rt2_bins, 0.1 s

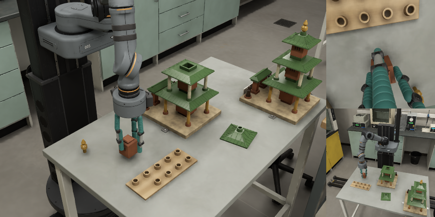R 499 -133 57, 0 0 -100, 54 -84 1, 54. Camera 1225 -765 856, -56 60 -57, 73 68 0

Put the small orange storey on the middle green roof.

0 128 128 130 128 128 128 161
